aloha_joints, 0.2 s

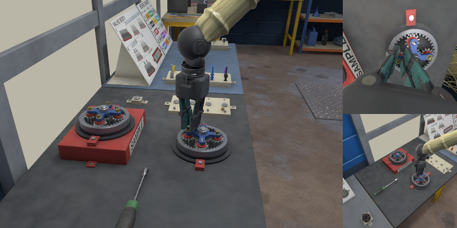R joints 145 29 19 113 -49 -48 137, 680 -259 73, 1 0 -100, -99 15 0, 15. Torso joints 561. Base. Camera 456 475 509, 32 -82 -47, -93 -36 0
[2.527, 0.512, 0.335, 1.977, -0.861, -0.844, 2.383, 0.13, 0.561, 0.000, 0.000, 0.000]

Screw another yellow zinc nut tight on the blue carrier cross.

[2.510, 0.540, 0.366, 1.970, -0.894, -0.870, 2.222, 0.13, 0.561, 0.000, 0.000, 0.000]
